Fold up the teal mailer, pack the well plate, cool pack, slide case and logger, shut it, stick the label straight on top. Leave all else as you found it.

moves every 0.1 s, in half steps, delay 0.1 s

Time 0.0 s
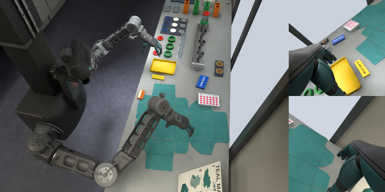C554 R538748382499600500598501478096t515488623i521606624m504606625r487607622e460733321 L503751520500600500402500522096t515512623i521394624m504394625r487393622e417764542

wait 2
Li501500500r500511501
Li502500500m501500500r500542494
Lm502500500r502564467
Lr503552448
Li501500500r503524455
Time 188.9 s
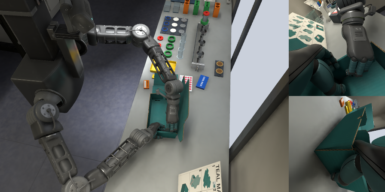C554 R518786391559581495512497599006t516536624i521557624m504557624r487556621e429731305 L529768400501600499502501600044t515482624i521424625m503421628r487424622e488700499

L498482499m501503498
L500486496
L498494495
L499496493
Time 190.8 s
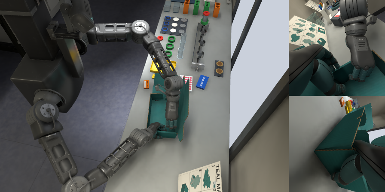C554 R518786391559581495513497599006t515536624i521557624m504557624r487556621e429730305 L528761399501600500502500600043t515482624i521425625m504424626r487424622e489695500

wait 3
R496510498498500499500t501515494i499492497m500496498r501497499
R496512498496500500500t502527487i499486494m500492496r501495498
R496514498496500500500t503532484i499483492m500491496
R496518498494500499500i499482492m500491496
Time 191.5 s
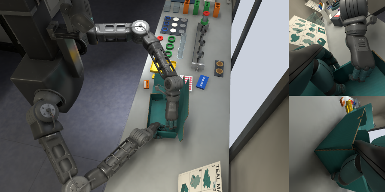C554 R518786391559581494513498599004t515537624i520556623m504556624r488555621e430730305 L528761399501600500502500600043t515482624i521425625m504424626r487424622e489695500

R496520498
R498522499494500499500r501495498
R499524497493500496500t505534482i503485494m501493497r500496498
R499526497
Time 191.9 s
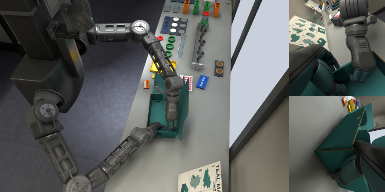C554 R518787392558581491512502599003t514537624i516555623m504555623r488554621e431731306 L528761399501600500502500600043t515482624i521425625m504424626r487424622e489695500

R497526496496502495500
hold
hold
hold
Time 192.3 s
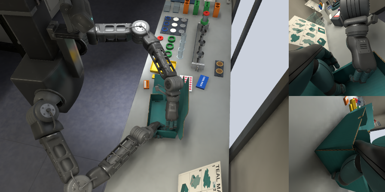C554 R518787392558581490513504599003t514537624i518556623m505556624r487555621e431731307 L528761399501600500502500600043t515482624i521425625m504424626r487424622e489695500

R497528496495500497500
R499528497492500498500
R499528497490500497500
R497528496490502497500
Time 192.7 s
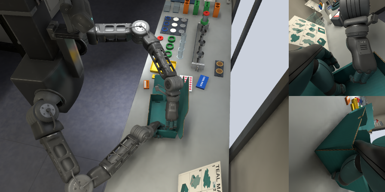C554 R518787392557581488512507599003t514537624i518556623m505556624r487555621e432731307 L528761399501600500502500600043t515482624i521425625m504424626r487424622e489695500

R497528496492502498500
R497526496492500498500
R498526495
hold
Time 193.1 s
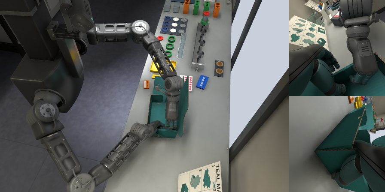C554 R518787392557581483512512599003t514537624i518556623m505556624r487555621e433732308 L528761399501600500502500600043t515482624i521425625m504424626r487424622e489695500

R498526495497502496500
hold
hold
L500510500500504500500
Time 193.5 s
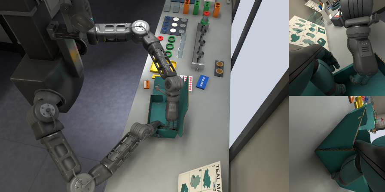C554 R518787392557580483513512599003t514537623i518556623m505556624r487555621e433732309 L528761399501600500502500600043t515482624i521425625m504424626r487424622e489695500

L500520500500508500500
L501526498500508500500
L501524498500508500500
L500520500
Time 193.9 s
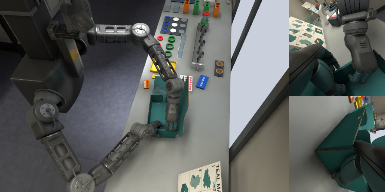C554 R518787392557580483513512599003t514537623i518556623m505556624r487555621e433732309 L528765398501600500507500600043t515482624i521425625m504424626r487424622e489698499

L500512500
L499510502
L499512502
R498530495 L498514504
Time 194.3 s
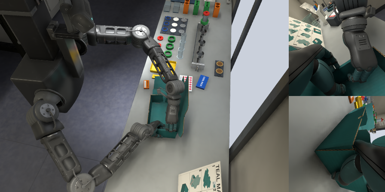C554 R518787392557580483513512599003t514537623i518556623m505556624r487555621e433732309 L529767398501600499509501600042t515482624i521425625m504425625r487424622e488700497

R498532495 L497518505502500501500
R498534495 L497520505
R498536495 L498522508
R498540495 L498526508m499497503e501502494
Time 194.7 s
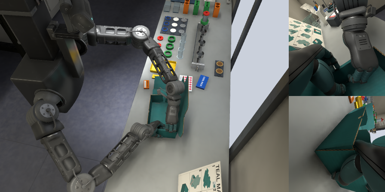C554 R518787392557580483513512599003t514537623i518556623m505556624r487555621e433732309 L529767397501600498509502600041t515482624i521425625m505427623r487424622e488701497

R498542495 L497528510m499496503
Lm499494504
L496528512506500501500i500498501m498493505
Li500498501m498492505
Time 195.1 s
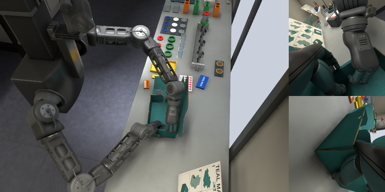C554 R518787392557581483513512599003t514537623i518555623m505555623r487555621e434732309 L529768397501600497510503600040t515482624i521426625m505429623r487424622e489700497

R498540495497500496500 Li500497501m498491505
Lm498490505
Lm498489505
R498540495 Lm498488505
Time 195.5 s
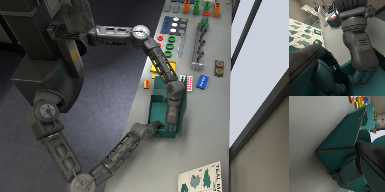C554 R518787392557581483512512599003t514537623i518555623m505556623r487555621e434732309 L529767397501600497510503599040t515482624i521426625m504429624r487424622e488700497

Li500496500m498487505
Lm498486505
hold
L497528510i500497501m497485505
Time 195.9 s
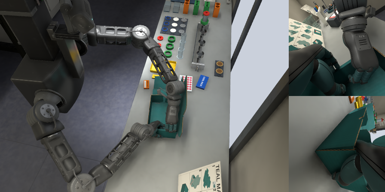C554 R518787392557581483512512599003t513537623i518555623m505556624r487555621e434732309 L529768397501600497510503599041t515482624i521425625m504428624r487424622e488700498

Lm497485505
Rt505528488i502487495m500494498r501497499 L497526510t500505500i500492501m497479505r500495500
Rt502511496i501495498m500498499r500499500 L495514509t500512500i500483500m497470503r500488500
Rt500499500i499501500m500501500r500501500 L494498508i500481499m497467502
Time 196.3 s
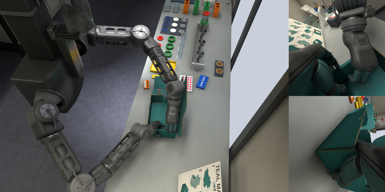C554 R518787392557581484512512599004t514537623i519556624m504556624r487555621e433732309 L529767398501600498510502599046t515484624i521421626m504426625r487422622e488700498

Rt500497500i499503500m500503500r500503500 L491482504i500492499m497467500
Rt500497500i499506501m500506501r500505500 L493466505i500502500m501498498
Rt501485500i500520502m500515501r500515500 L492458529i500505500m502513499
Rt502470499i500532502m500527501r500529501 L488460554i500504500m502517499e492470554
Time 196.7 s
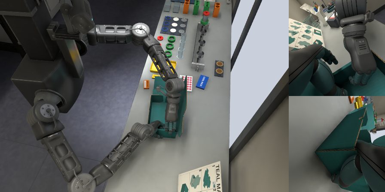C554 R518788393556581484512511599011t513532624i518556623m504560624r487558621e434732309 L528762399501600500510500600075t515494624i521410625m502398626r487412622e489698499

Rt502464498i501546500m500523501r500526501e490512502 L486464576e487472574
R497536492t502469497i503545499m500518501 L485468589499500502500m501505500e481476585
R492526494502498496500t503480496i504545496m500508500r500508500 L484482597496500503500
R490514497509496496500t501493499i506543494 L487486599493500501500
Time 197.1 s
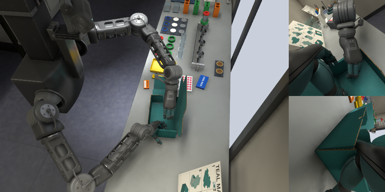C554 R519787392558580484513511599074t516494622i516579624m504587626r487586622e433732309 L525755415501600499509501600067t515494624i521412625m504412625r487412622e486692514

R488502496515494497500t499509502i508535492 L489498600490500502500
R488490494514494498500t498511504i505494503r500497500 L490504598489500503500e452516585
R496484498512494508500t499520504i500470508m500497500r500495500 L494506598489500503500e448514579
R506482505509496522500t501527501i498462506m500493499r500501500 L498506600487500503500e447512572
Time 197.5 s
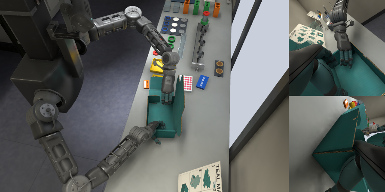C554 R516786392558581493510501600086t515498624i523609621m504589625r487588622e431730306 L523754437500600492509508599067t515494624i521412625m504413626r487412622e477695533

R512486511506498537500t501533498i498469501m500491499 L497506602488500501500e446514565
R512492511504500545500t500494499i499501500m500503500 L495506597490500502500e446514557
R511498510505500543500 L495506563493500501500e464510535
R510504507503498538500 Le487506511
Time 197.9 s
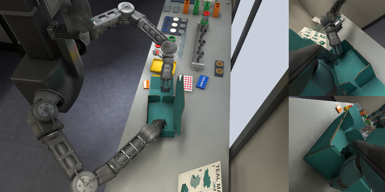C554 R518784395531595499509498600059t516512625i521585626m504587625r487589622e440726310 L523755458499599483509517598067t515494624i521412625m504413626r487412622e464698550

R505512503501498523500 L500502500
R504520502500500509500
R499530502 L500502500
R499530502
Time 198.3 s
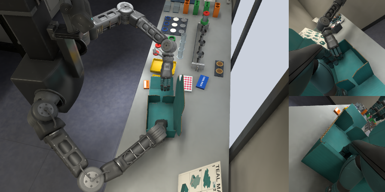C554 R519787395520598500508499600070t515504625i521589626m504589625r487589622e443727313 L523755458499598483509517598067t515494624i521412625m504413626r487412622e464698550

R501520498
R499520497t499500500
Ri499501500
hold
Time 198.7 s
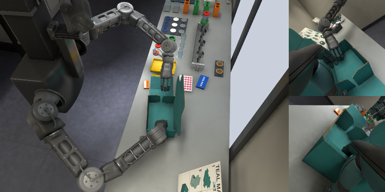C554 R519788396520598502508497600070t515504625i521588625m504589625r487589622e443728314 L523755458499598483509517598067t515494624i521412625m504413626r487412622e464698549

Rt500501500
Ri499502500
hold
L501500503
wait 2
Ri500502501
hold
L498502526499500502500
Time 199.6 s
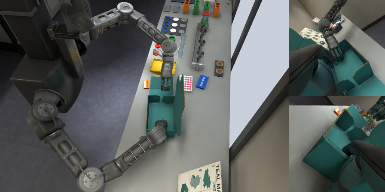C554 R519788395520598502508496600069t515504625i521589625m504589625r487589622e443728314 L523755458499598483509517598067t515494624i521412625m504413626r487412622e464698549

Ri500503500 L494508573499498502500
Ri499502500 L493512614497496501500
L492514624496494503500e441496544
L493520622492496503500e445496537
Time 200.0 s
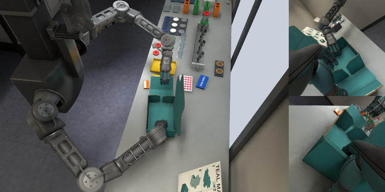C554 R519788396520598502508496600069t515504625i521588625m504589625r487589622e443728314 L522757478499598481506519598067t515494624i521412625m504413626r487412622e454698558

L494532616486496502500
Ri499503500 L495550601481498502500
L498568573475498501500
L500574534477500501500
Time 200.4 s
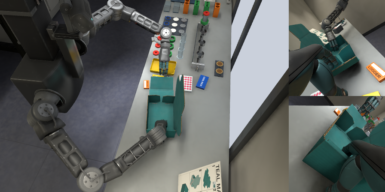C554 R519788396520598502508496600069t515504625i521588625m504589625r487589622e443728314 L521765497498595469504531595067t515494624i521412625m504413626r487412622e447700562

L498572486487500503500
Ri500503500 L499554463496500500500
L499526475
L500506496
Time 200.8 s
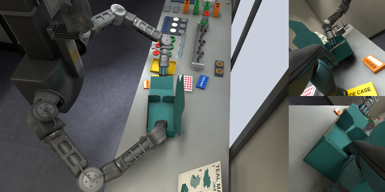C554 R519788395520598502508496600070t515504625i521590625m504589625r487589622e443728314 L521778494498592460504540592067t515494624i521412625m504413626r487412622e449707559

hold
L499500502
L499496493496500500500
L499486477481500502500
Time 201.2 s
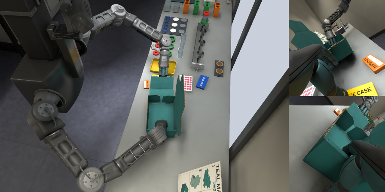C554 R519788395520598502508496600070t515504625i521589625m504589625r487589622e443728314 L521778494498592460504540592067t515494624i521412625m504413626r487412622e449707559

L498482456472500501500
L498488443470500501500e502538488
Ri500503501 L497490436472500501500e501548485
L496488433477500501500e499548484
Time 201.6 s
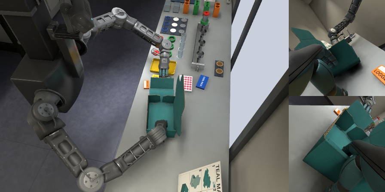C554 R519788395520598502508496600070t515504625i521589625m504589625r487589622e443728314 L521775483497583444503556582066t515494624i521412625m504413626r487412622e450712557

L497484431479500501500e500546482
L496484433477500501500e500550478
L496488433477500501500e498554474
Ri500503499 L496492433482500500500e499552472
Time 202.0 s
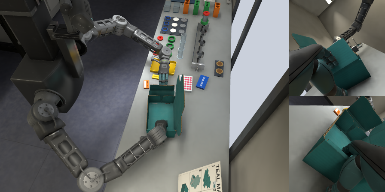C554 R519788395520598502508496600070t515504625i521589626m504589625r487589622e443728314 L520771468496572430503570572066t515494624i521413625m504413626r487412622e450722553

L497496436e501546471
Ri500503499 L498496438501500498500e501536476
L498494443510500498500m500498500e504524479
L497494449521498499500e511506488
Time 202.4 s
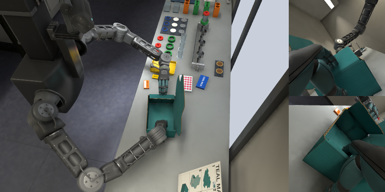C554 R519788396520598502508496600070t515504625i521589625m504589625r487589622e443729314 L520770454496569427503573569066t515494624i521413625m504414625r487412622e450732547

L496494455528500499500
L499494463532500499500
L501494476528500499500
L498498490
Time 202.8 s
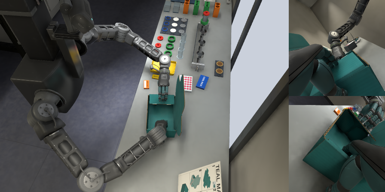C554 R519788395520598502508496600070t515504625i521590625m504589625r487589622e443729314 L519769445497582443503557582067t515495624i521413625m504412625r487412622e454730545

Lt500498500
Ri500503501
Lt500497500m500501500
L499502502504500497500t500498500i500506500m500505500r500505500
L496504503508500493500
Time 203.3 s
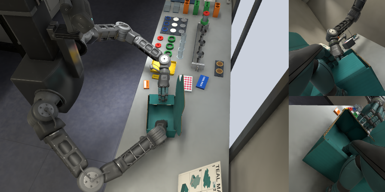C554 R519788395520598502508496600070t515504625i521589626m504589625r487589622e443728314 L519769445498584445504555584069t515496624i521413625m504411625r487412622e455729545

Ri499503500 L495506504513500489500t500499500r500505500
L495506506514500485500i500503500m500505500r500503500
L493510505517498480500t500498500i500501500m500501500
L490518502525494473500t501484500i500508500m500503500
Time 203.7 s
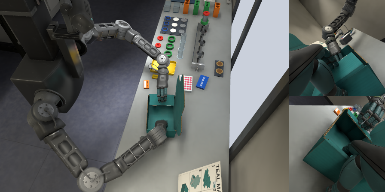C554 R519788395520598502508496600070t515504625i521590626m504589625r487589622e443728314 L519770445506588453508546588063t515495624i521417625m504416625r487418622e455726547

L490524497532492465500t502469496i500517498m500507498
L490524497534492461500t502466494i500520497m500509498r500504500
L491524495530492464500t502477496i500513498m500506499e509466509
L493528487525490468500i500510499m500507500r500511500e513476500
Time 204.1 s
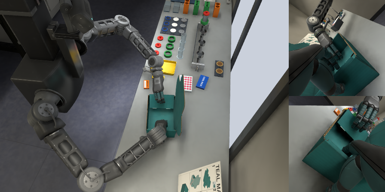C554 R519788396520598502508496600069t515504625i521587626m504589625r487589622e443728314 L519775447535591478511519598034t514477623i521431624m504425624r487421622e455719551

Ri500505499 L492534485524488472500t502492499i500503500m500503501
L493538483524488472500t502497500i500499501m500501501
Ri500506499 L495538484524488472500t503500501i500494502m500498501
L497526487517490480500t503500500i500494501m500497500
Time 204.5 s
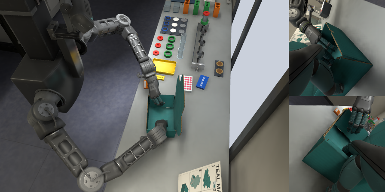C554 R519788396520598502508496600069t515504625i521588625m504589625r487589622e443728314 L519780446553585496505501600035t513480624i520433624m504427625r487430622e456719550

L499514493507494490500t503499500
Lt502498500i500498500m500498500
Ri500504501 Lt502499500i500499500
Ri500503501 Lt501499500
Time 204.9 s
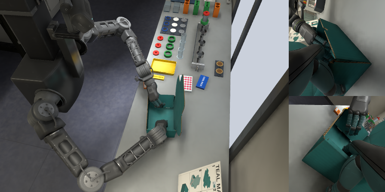C554 R519788396521598502508496600070t515504625i521591624m504589625r487589622e443728314 L519782445559581502502496600043t515483624i520427625m504425625r487430622e456723548

Lt501499500
Ri500502500
L496508498500498500500t502492500i500503500m500501500
L496508503498500499500
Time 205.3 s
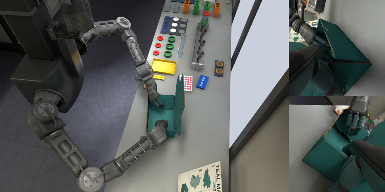C554 R519788396521598502508496600070t515504625i521591625m504589625r487589622e443728314 L519782445558581501503496600044t515484624i520427625m504424625r487430622e456723548

Rt501499499 L497508505496502500500
Ri500501501 L496506507496502500500
L496506507496502500500t501493499i500503499m500501500
Rt500500501i501500501 L495506509t501490499i500507499m500504500r500502500
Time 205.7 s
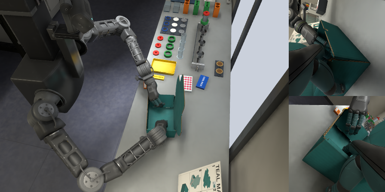C554 R519788395521598502508496600071t516504624i521591625m504589625r487589622e443728314 L519782446558581497505500600039t515481624i520427625m504425625r487430622e455722550

L497504510497502501500t502489499i500508499
Ri501499500 L497502510496502500500t502490499i500508499m500504500r500503500
L498502508496502500500t503489498i500509498m500504499r500503500
L498504508497502501500t503488497i500511497m500504499r500504500
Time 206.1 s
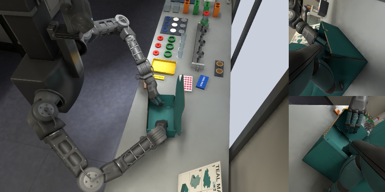C554 R519788396521598502508496600071t515504625i521591626m504589625r487589622e443728314 L519782448558581494506503600030t514475624i520430625m504430625r487433622e453721551

Ri500498500 L498502508497502501500t503488497i500513497m500504499
L497502510496502500500t503488497i500513497m500503500
Ri500497500 L497502510i500515497m500503500r500501500
L498504508t503487497i499516496m500503499r500501500
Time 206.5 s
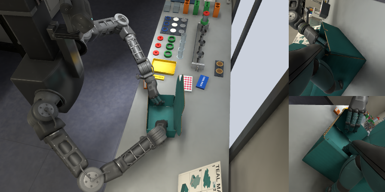C554 R519788396521598502508496600071t515504625i521591625m504589625r487589622e443728314 L519783449558581491508506600024t514471623i521431625m504433624r487436622e452720553

Rt500500499 L499504506502500501500t504487497i499518495m500505499r500502500
Ri500496501 L498504508t504485497i499518495m500505499
L499506506504498500500t505485496i500519495m500505499r500502500
Ri501495501 L499506506506496501500t505484495i500519494m500506498r500502500
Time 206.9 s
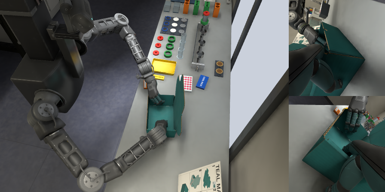C554 R519788396521598502508496600071t515504624i521591625m504589625r487589622e443728314 L519783449558581492508504600019t514468623i521434626m504436624r487438622e452720553

L500506504509494500500t505483495i499520494m500507498r500503500
L498506504509494500500t506482494i499520493m501507498
Rt500500501 L498506504507494499500t506481494i499520493r500505498
Ri501495501 L500508504504496500500t507479493i499520493m501507498r501505498
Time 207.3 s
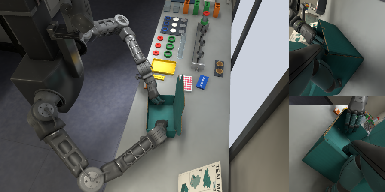C554 R519788396521598502508496600071t515504624i521590625m504589625r487589622e443728314 L519783449559581498504499600014t513466622i522437625m504438624r487440622e453721552

Rt499501501 L500508504504496500500
L500508504504496500500t508477491i498520492m500507497
Ri500495501 L500508504504496502500t508476491i498521492m500508497
Lt508475490
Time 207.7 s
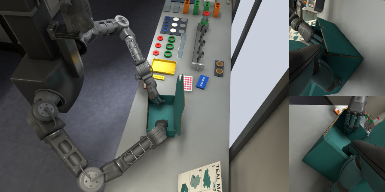C554 R519788396521598502508496600070t515504625i521590626m504589625r487589622e443728314 L519784450559581502502496600010t513465622i521440625m505440624r488442621e453722551

Ri500494500 L500508504t509474489i499521491m500508497r500504499
Rt500500499
L500508504t510473488i499521491m500508497
Lt510472487i498522490r500505498
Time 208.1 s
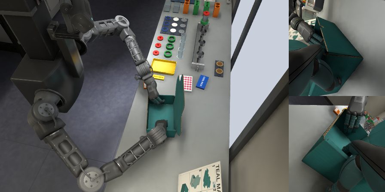C554 R519788396521598503508496600070t514505625i521590625m504589625r487589622e443729314 L519784450559581502501496600008t513464622i522441625m504441624r488442621e453722551

Rt501500500
hold
hold
hold
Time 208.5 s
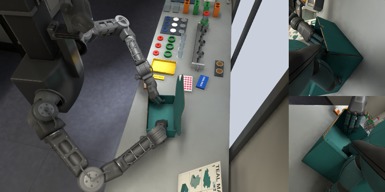C554 R519788396521598502508496600070t515504624i521589625m504589625r487589622e443729314 L519784450559581502501496600006t514463622i524442625m504442624r487443621e453722551

L498512504500500500500t510472487i496521490m500508496
Ri500494501 L497514505
L497516505499502502500
L497520505i495521489r501505498
L497522505
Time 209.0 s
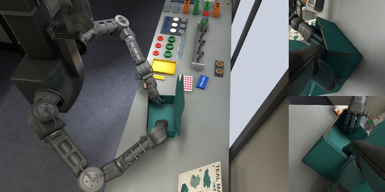C554 R519788396521598502508496600070t515505624i521589625m504589625r487589622e443728314 L519784450559580501502497600005t515463622i525443625m504443623r487443621e453722551

hold
L498520504t510473488i499518492r500503499
Ri501494501 L498522504
Rt500499500 L498522504
